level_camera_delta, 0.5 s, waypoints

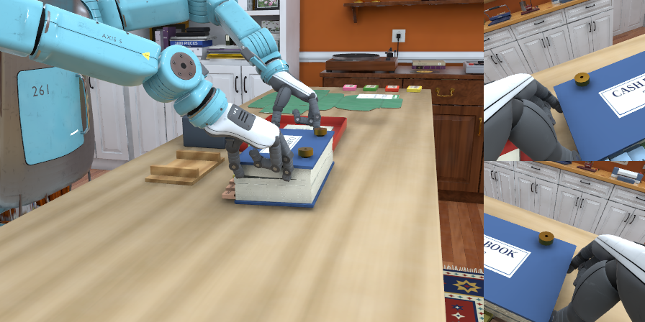R 28 246 806, 14 88 45, 94 2 -33, 41, tips 8 9 124, 12 88 125, 6 44 72. L 106 240 1058, -14 90 -42, -96 -2 27, 43, tips 8 -7 124, 12 -88 125, 6 -44 73. Base. Camera 309, -1 27 96, 100 2 0

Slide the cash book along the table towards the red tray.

R502502511502497498499t508499500i503497501m500500500 L495502490498503499499t507500501i503504501m500500501 B500500500
